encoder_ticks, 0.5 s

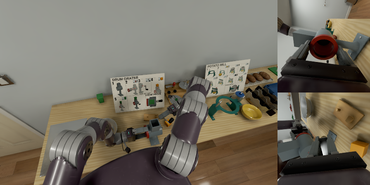R joints 50 78 7 74 -145 -72 -92, 351 -345 126, 2 82 -57, 27 -55 -79, 23. L joints -32 71 54 54 -67 -90 92, 283 -191 149, -16 -99 0, -1 0 -100, 83. Torso joints 913. Base. Camera 13 -29 934, 58 -24 -78, -38 -92 0
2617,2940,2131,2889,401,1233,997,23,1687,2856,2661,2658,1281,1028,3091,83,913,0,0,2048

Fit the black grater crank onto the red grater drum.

2750,3027,2122,2842,416,1067,1157,0,1681,2853,2659,2659,1286,1036,3094,73,913,0,0,2048
